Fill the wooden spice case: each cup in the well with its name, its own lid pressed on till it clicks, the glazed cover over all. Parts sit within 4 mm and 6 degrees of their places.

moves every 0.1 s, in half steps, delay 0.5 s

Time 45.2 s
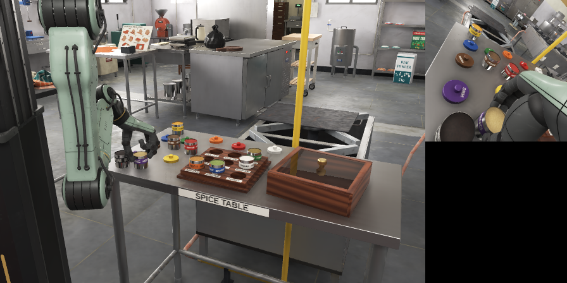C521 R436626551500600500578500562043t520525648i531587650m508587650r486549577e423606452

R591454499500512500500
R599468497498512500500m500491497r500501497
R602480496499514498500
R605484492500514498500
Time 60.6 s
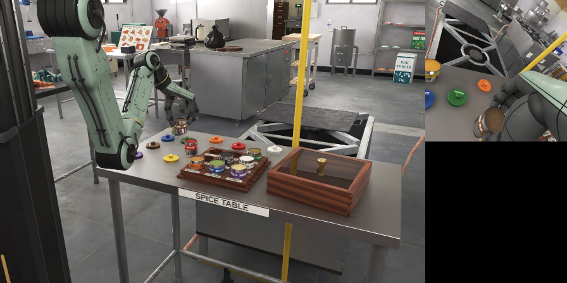C521 R471605583500600501588500548042t519525648i531586650m509586650r487549571e429603500

R540526446
R522534470
R509524490
hold
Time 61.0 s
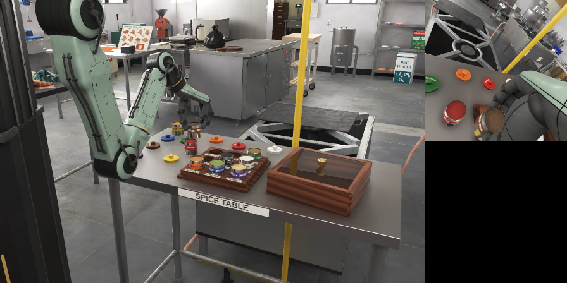C521 R485603564500600501587500548042t519525648i531586650m509586650r486550568e431605490

R500500500
hold
R500502500
R500518500
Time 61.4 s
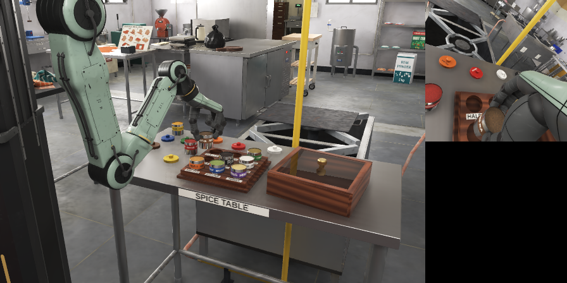C521 R494608551500600500587500548042t519525648i531586650m509586650r486551567e429607481

R500534500
R500538500
R500536500
R498532500
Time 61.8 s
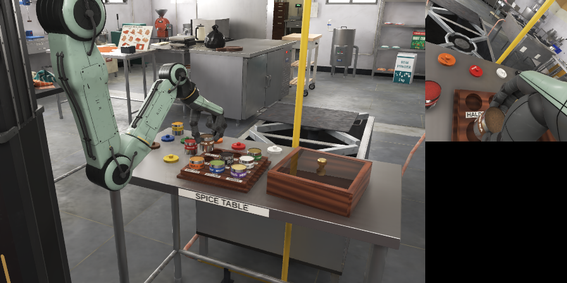C521 R494609551500600500588500548042t519525648i531586650m509586650r486551567e429607480

R500526500
R500524500
R500520500
R500510500
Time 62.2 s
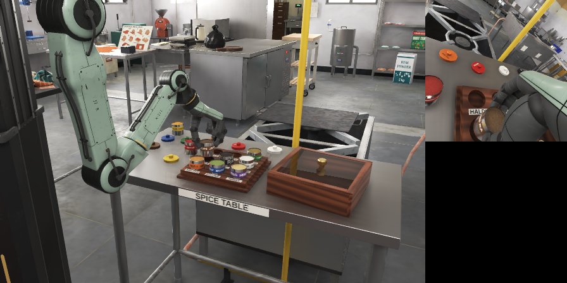C521 R494616551500600500588500548042t519525648i531586650m509586650r486551567e426607476

hold
hold
Rt500509499i499495500m500495499
R500498500t500499500i500499500m500499500
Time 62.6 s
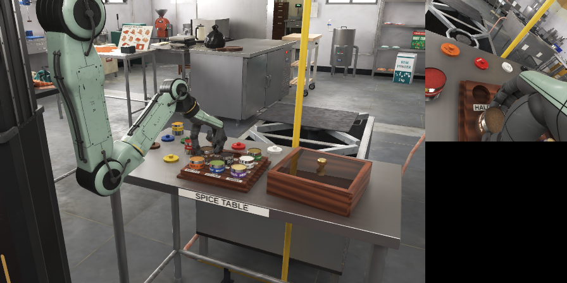C521 R494622551500600500588500548042t519525648i531586650m509586650r486551567e424607474

Ri500501500m500501500
R500492502
R496468507t500500499i500501500m500501500
R491448522t500499500i500501500m500501500
R476462556t500496500i500505500m500506500r500500501
